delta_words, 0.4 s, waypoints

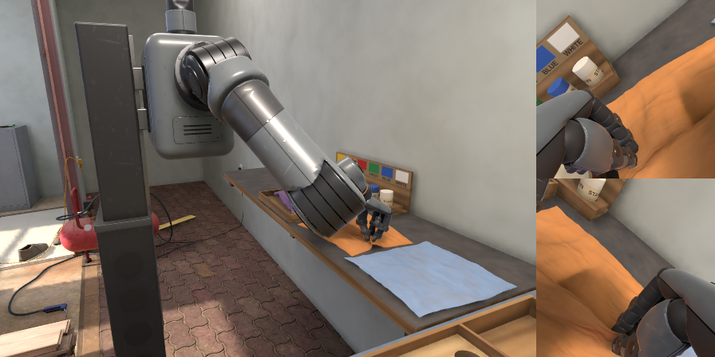R 282 390 860, 0 100 0, 93 0 38, 0, tips 16 34 123, 24 48 124, 6 47 123, -14 43 56. L 230 387 1036, 0 100 -2, -93 -1 -38, 0, tips 16 -44 124, 24 -54 125, 6 -52 125, -13 -40 66. Base. Camera 1218, 0 25 97, 100 1 0

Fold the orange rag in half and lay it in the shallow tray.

R up 8t505531486i499482491m500487492r500500500 L left 1 up 5 near 1 open 62t501543500i504461501m500458500r500500500 B500500500
